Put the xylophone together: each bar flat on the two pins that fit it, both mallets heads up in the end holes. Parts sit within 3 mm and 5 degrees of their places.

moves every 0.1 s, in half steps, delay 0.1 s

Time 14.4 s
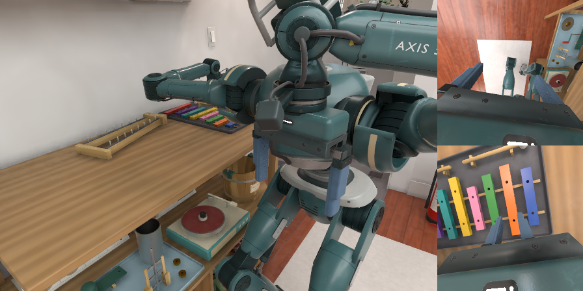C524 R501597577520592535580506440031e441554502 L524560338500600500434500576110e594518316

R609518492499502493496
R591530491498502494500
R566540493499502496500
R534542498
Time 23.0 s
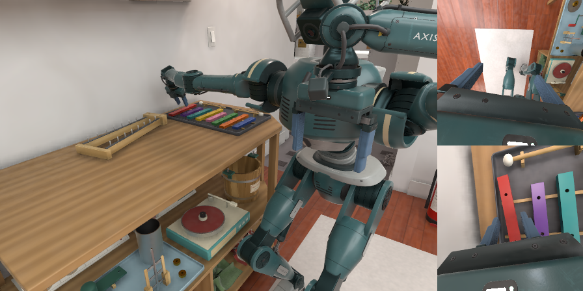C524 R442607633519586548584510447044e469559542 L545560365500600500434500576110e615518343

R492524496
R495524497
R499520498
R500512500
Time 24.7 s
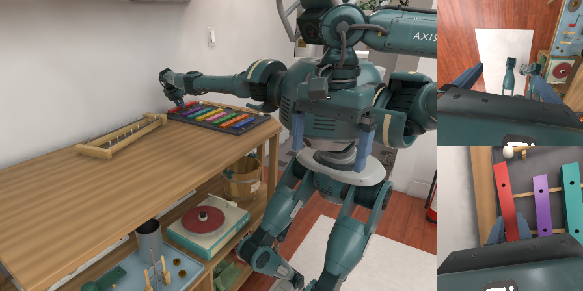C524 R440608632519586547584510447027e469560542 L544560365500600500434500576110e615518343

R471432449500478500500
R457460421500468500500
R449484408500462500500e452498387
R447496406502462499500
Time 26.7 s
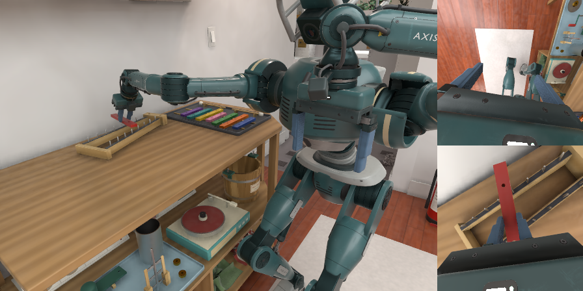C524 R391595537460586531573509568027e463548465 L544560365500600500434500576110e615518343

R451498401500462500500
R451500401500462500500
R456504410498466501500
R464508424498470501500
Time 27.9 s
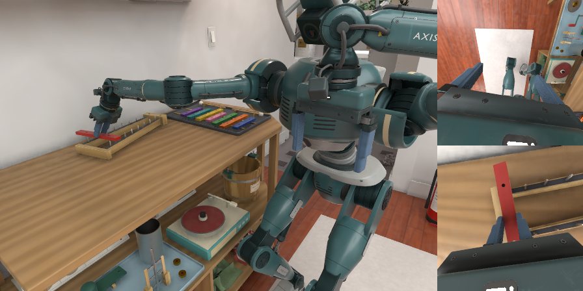C524 R376600508451586514542509590027e466549459 L544560365500600500434500576110e615518343

R500502500502500499500
R500506500504500499500
R500512500504500499500
R500514500504500499500
R500518500
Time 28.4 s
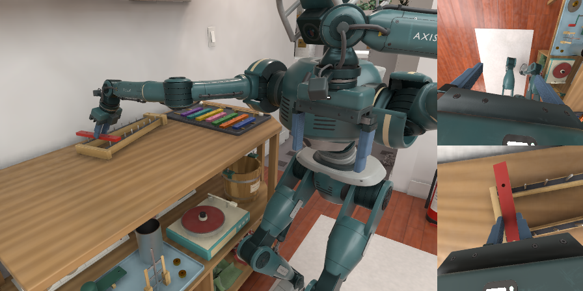C524 R376601508452586516542507590027e466550459 L544560365500600500434500576110e615518343

R500520500
R500522500
R501522502
R501516502
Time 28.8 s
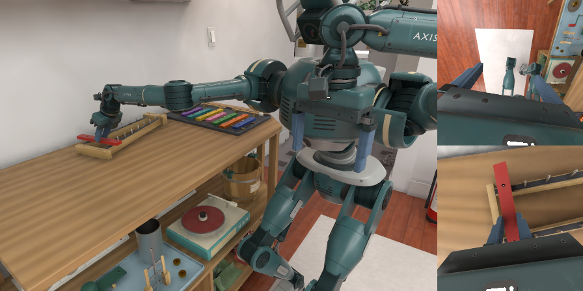C524 R376605508452586517542506590027e466552459 L544560365500600500434500576110e615518343

hold
hold
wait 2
R499500498
hold
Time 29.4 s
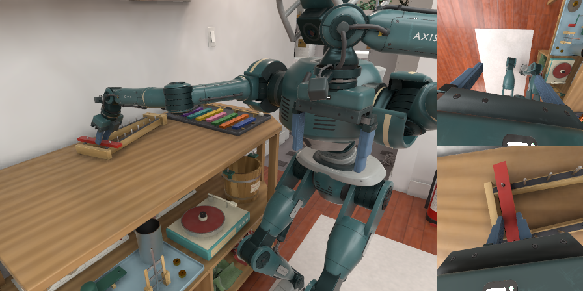C524 R377607509452586517542506591027e466553459 L544560365500600500434500576110e615518343

hold
hold
R500502500500500500510
R500502500500500500509
hold
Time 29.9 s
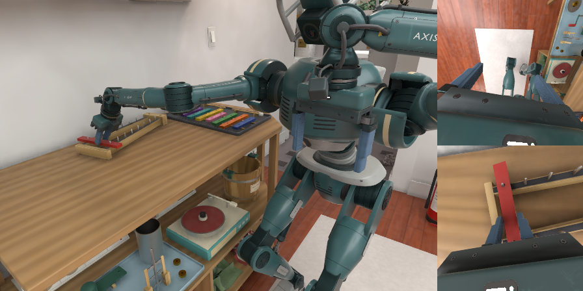C524 R376607508452586517542506590035e466554459 L544560365500600500434500576110e615518343

hold
R500486500
R500464500
R515448509499504498500
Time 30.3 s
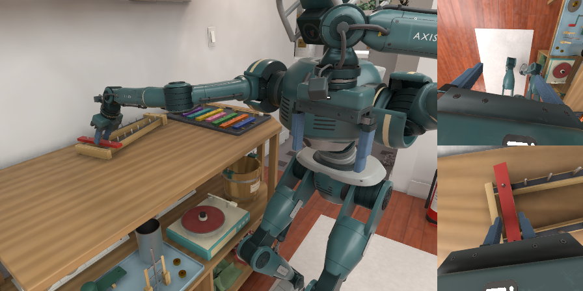C524 R376605508452586517542506590036e466553459 L544560365500600500434500576110e615518343

R540442521499514498500
R564454535497526497500
R583478546496534498500
R594498553495538497500
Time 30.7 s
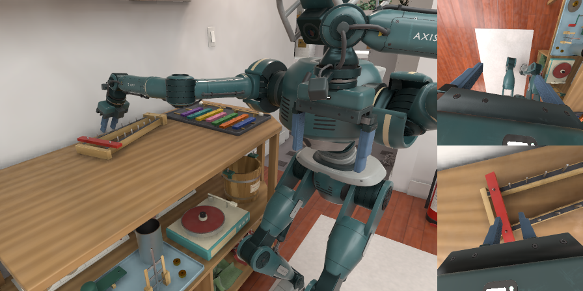C524 R386595514455587521554507584036e468547455 L545560365500600500434500576110e615518343

R597504553496538495500
R597504553496538495500
R598506555495538497500
R598504552495538497503
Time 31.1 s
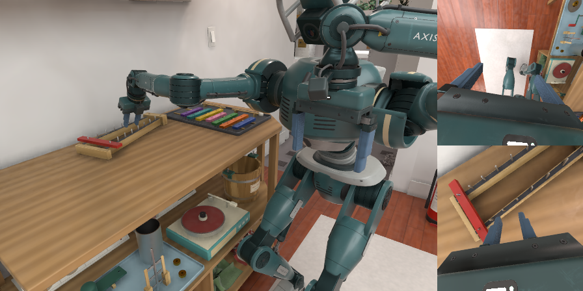C524 R406596525464588529574508566036e472546450 L544560365500600500434500576110e615518343

R598504552496538495500
R597504550496538495500
R597504553496538495500
R597504553497538497500
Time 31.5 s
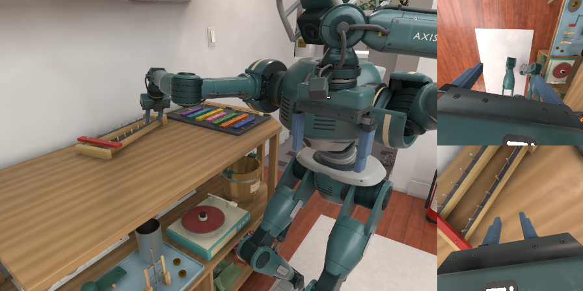C524 R427596536475590535590509543039e473545449 L544560365500600500434500576110e615518343

R598504552495538497500
R599504549495538497500
R597504550495538497500
R597504550496538495500
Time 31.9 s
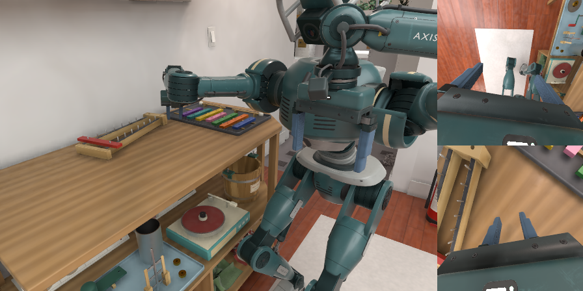C524 R448597546486592537598508517039e471544452 L544560365500600500434500576110e615518343

R597504550496538495500e475488543
R597504550495538497500e472488551
R597502550496536498500e470494558
R599502549497536497500e471496569
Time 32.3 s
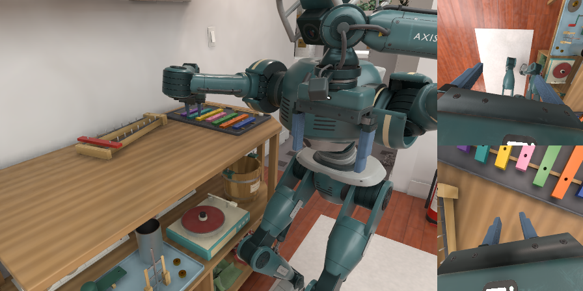C524 R468598557498593535599506489039e465542461 L545560365500600500434500576110e615518343

R597504547496538495500
R597504547495538497503
R596504549495538497500
R596504549495536497500
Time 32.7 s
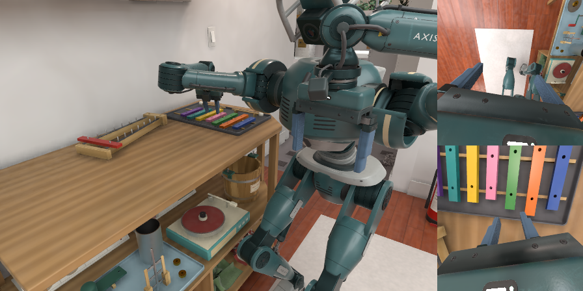C524 R489599567509595531593503462042e459541477 L544560365500600500434500576110e615518343

R593506546497536497500
R580516538497530497500
R555532527499522498500
R530542515499512498500
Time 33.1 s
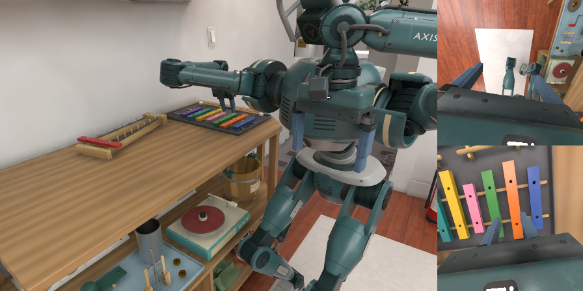C524 R507601576518595525581500441042e456542498 L545560365500600500434500576110e615518343

R511542507
R501530502
R500514500
R500504500
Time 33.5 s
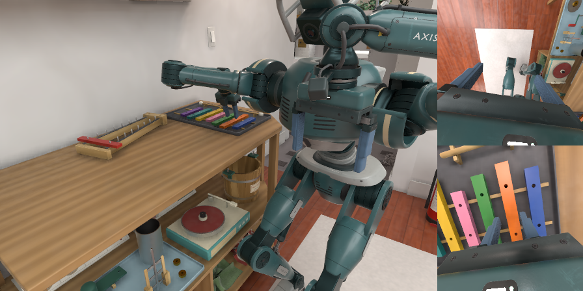C524 R509609577519595524579500439042e456543504 L544560365500600500434500576110e615518343

hold
hold
hold
R503512497500502500500
R505522496502502499500
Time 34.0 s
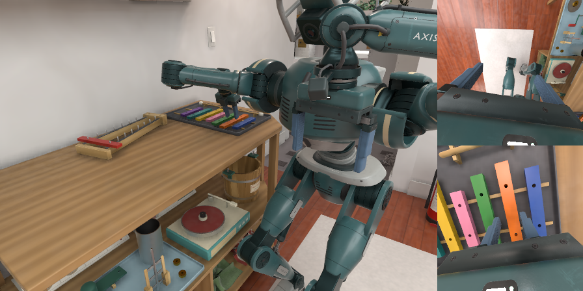C524 R509609578519595524579500439042e456543504 L544560365500600500434500576110e615518343

R505528496
R502524499
R500514500
hold
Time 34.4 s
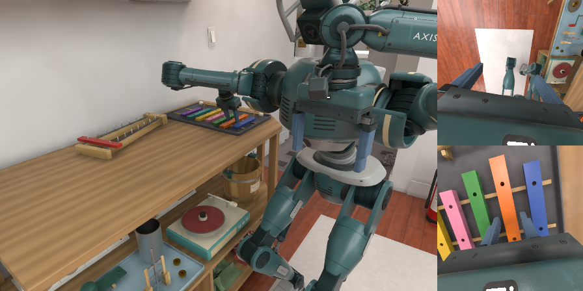C524 R510615577520595525578500438042e456544505 L544560365500600500434500576110e615518343

R500500500
R500500500501500502460
R500500500501500502460
R500500500500500500461
hold
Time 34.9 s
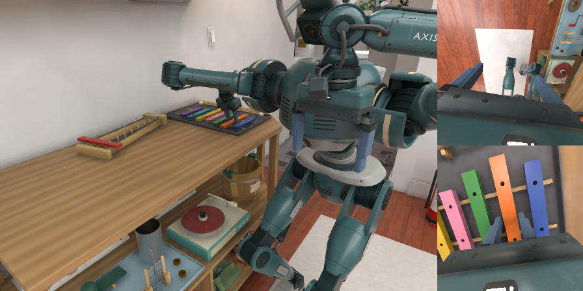C524 R510615577519595525578501438031e456544505 L544560365500600500434500576110e615518343

hold
hold
R500496500
R500478500
R499454498
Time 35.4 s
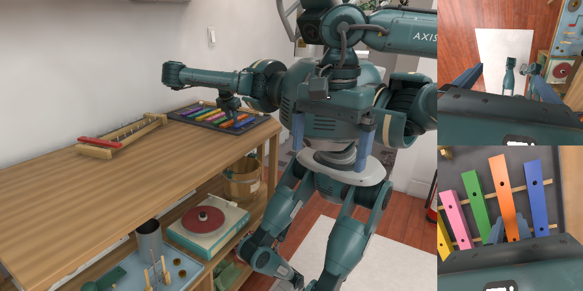C524 R510615577520595525579500438027e456544505 L544560365500600500434500576110e615518343

R489428496500496500500
R473416489500490500500
R446434477500478500500
R421464466500468500500
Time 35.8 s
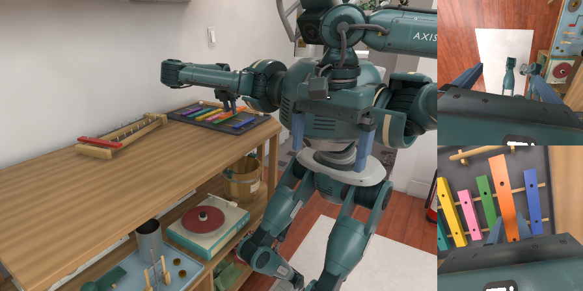C524 R508601576519595526581500441027e456542499 L544560365500600500434500576110e615518343

R407486462500462500500
R405496458500462500500
R405500458500462500500
R405502458500462500500
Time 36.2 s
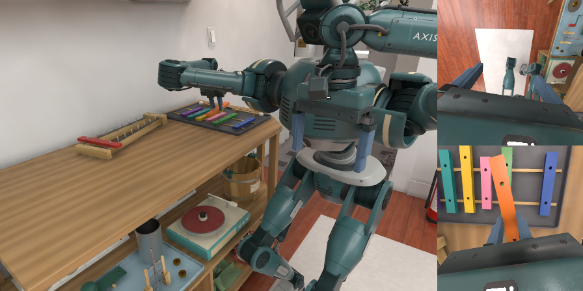C524 R490596568512595530593500463027e458541481 L544560365500600500434500576110e615518343

R405500458498462501500
R408500459498462501500
R408500459500464500500
R405500458500464500500
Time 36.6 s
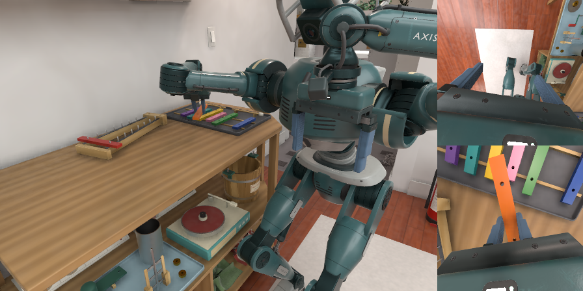C524 R470597559503595532599500490027e463541468 L544560365500600500434500576110e615518343

R405500458498462501500
R406500457498462501500
R406500457500462500500
R406500457500462500500
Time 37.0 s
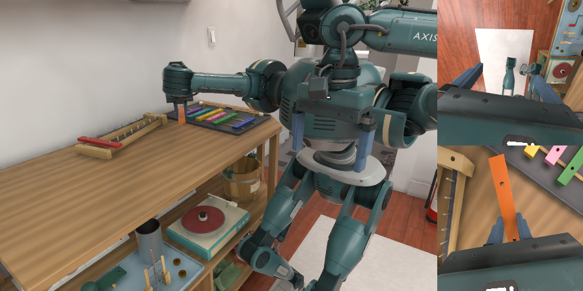C524 R450597551495595531599500517027e466542460 L544560365500600500435500576110e615518343

R406500457500462503500
R406500457500462503500
R406500457500462500500
R406500457500464500500
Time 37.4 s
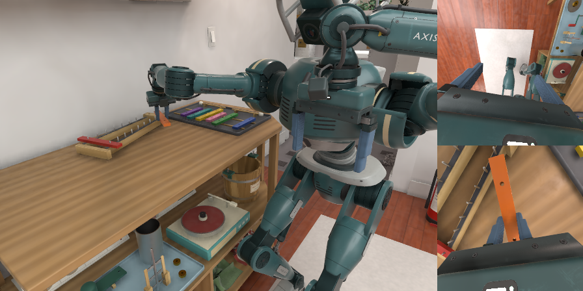C524 R430597541486595529590500543027e468542457 L544560365500600500434500576110e615518343

R406500457498464501500
R408500456498462501500
R408500456498462501500
R408498456500462503500
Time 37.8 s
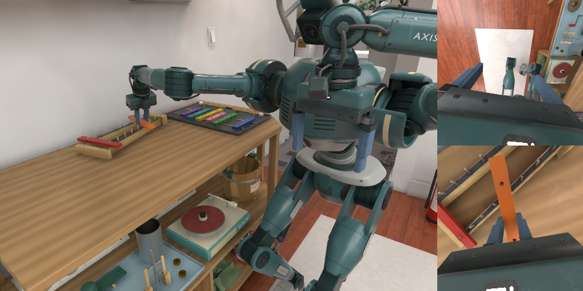C524 R410597532480595524575500566027e466543460 L544560365500600500434500576110e615518343

R406498457500462503500
R409500458501464502500
R417504461500466500500
R431508468498472501500
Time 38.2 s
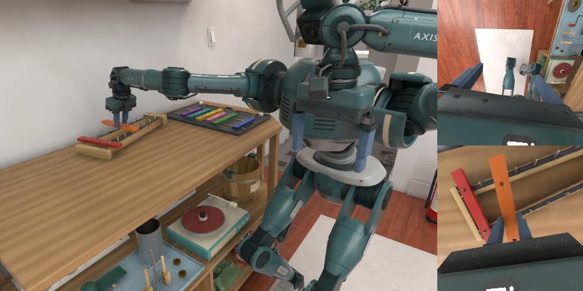C524 R391597523474595518555499584027e463544466 L544560365500600500434500576110e615518343

R461514483500484503500
R485520494500494503500
R497514500
R500508503
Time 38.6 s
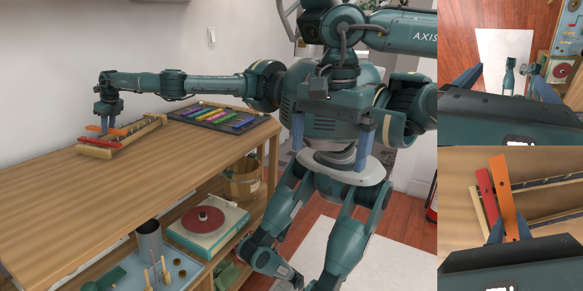C524 R381600518471595514543500590027e460546471 L544560365500600500434500576110e615518343

R501502502
hold
hold
hold
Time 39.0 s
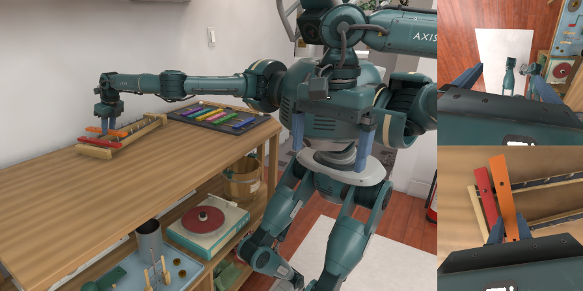C524 R381601518471595513543500590027e460546471 L544560365500600500434500576110e615518343

hold
R501508502
R503516500
R503522500
R500522500
R500524500
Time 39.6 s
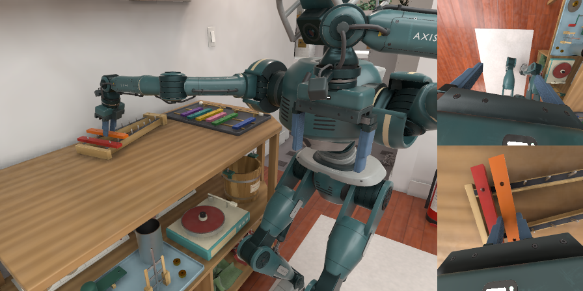C524 R382603518471595513543500590027e460548471 L544560365500600500434500576110e615518343

R500524500
R500516500
hold
hold
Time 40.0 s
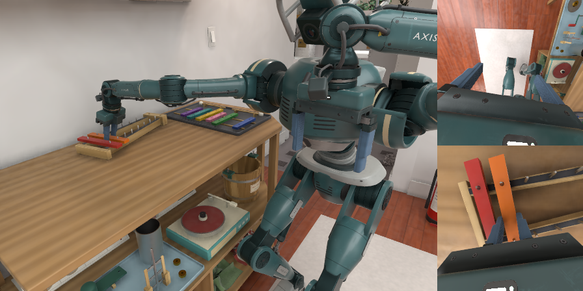C524 R381608518471595514543500590027e460550471 L544560365500600500434500576110e615518343

R500500500500498500510
R500500500500498500509
hold
hold
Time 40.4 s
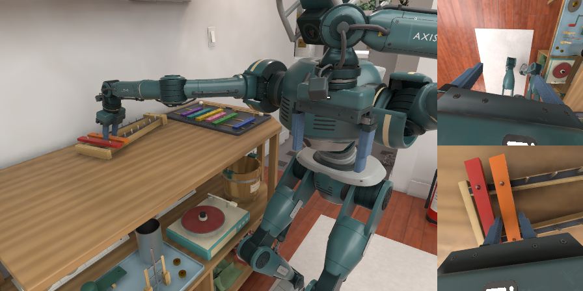C524 R381608518471595513542500591036e460550471 L544560365500600500434500576110e615518343

R500496500
R500478500
R504456505500502500500
R521442519501512502500
R540444537503522500500
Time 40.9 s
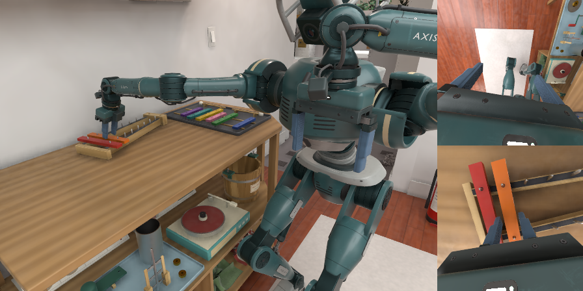C524 R382603519471595513542500591036e460548471 L544560365500600500434500576110e615518343

R555466553503530500500
R566490563503536500500
R568504566503538500500
R570504564502538499500
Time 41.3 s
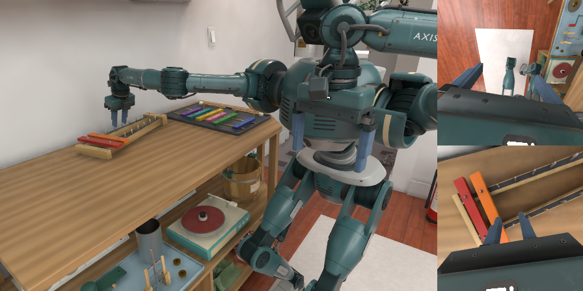C524 R392596529474594521560499580036e462544467 L544560365500600500434500576110e615518343

R571504566503538497500
R571504566504538499503
R571504566503538500500
R571502566503538500500
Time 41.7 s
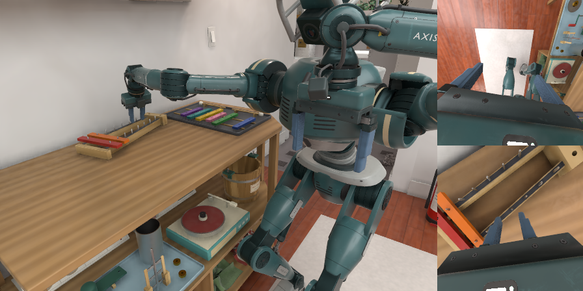C524 R407597543480594529580498561039e462545467 L544560365500600500434500576110e615518343

R571502566504538499500
R571502563504536499500
R573504565503538500500
R573502565503538500500
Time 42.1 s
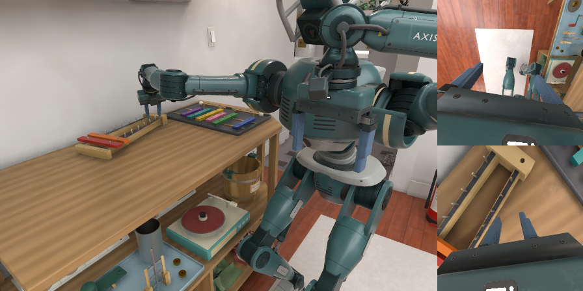C524 R422597556489593535593497537039e461546470 L544560365500600500434500576110e615518343

R573502565503538500500
R571502563503538500500
R571504563503538500500
R571504563502538499500
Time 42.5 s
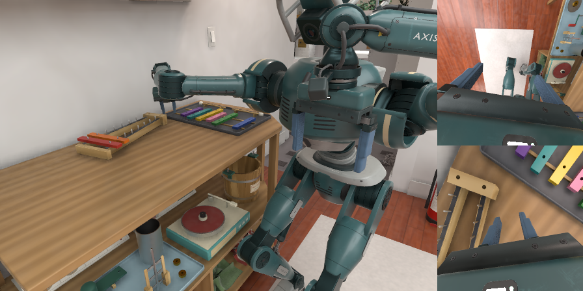C524 R438597570498592538600498510039e458548477 L544560365500600500434500576110e615518343

R571502563503538497500
R571502563504536499500
R570502562504536502500
R573502562503538500503
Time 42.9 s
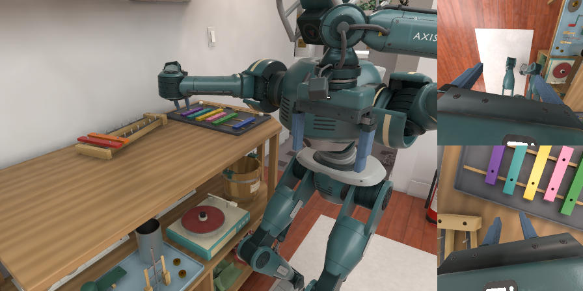C524 R453598583509592539598498482039e456550488 L544560365500600500434500576110e615518343

R573502562503538500500
R572504560503538500500
R570504559503536500500
R565510555503534500500
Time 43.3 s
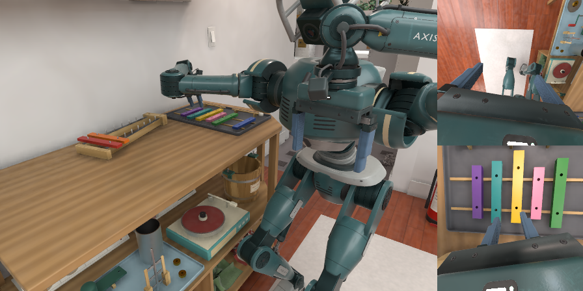C524 R468599596519591537590499456042e455551501 L544560365500600500434500576110e615518343

R551524544503526500500
R533538528502518499500
R514542512
R505538503
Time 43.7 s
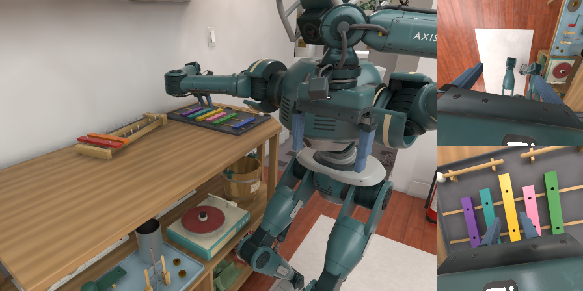C524 R479603606526591534579500439042e457554513 L545560365500600500434500576110e615518343

R500524500
hold
hold
R500500500
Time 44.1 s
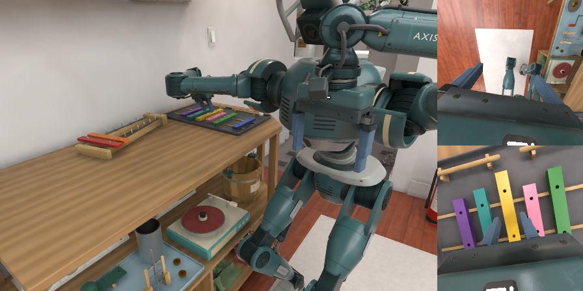C524 R479609606526590533579500438042e457555514 L544560365500600500434500576110e615518343

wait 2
R497512500
R497522500503502500500
R497528500
R499524498
